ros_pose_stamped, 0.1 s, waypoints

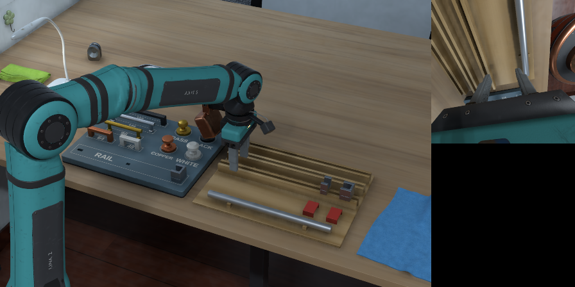R 597 -294 855, 1 1 -100, -99 16 0, 52. Camera -801 -661 1935, 78 24 -58, 28 -96 -2
pose: {position: {x: 0.5972, y: -0.2944, z: 0.8545}, orientation: {x: -0.647, y: 0.762, z: 0.001, w: 0.005}}
gripper: {position: 0.0522}

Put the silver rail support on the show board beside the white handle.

pose: {position: {x: 0.6042, y: -0.3634, z: 0.8538}, orientation: {x: -0.646, y: 0.763, z: -0.006, w: -0.004}}
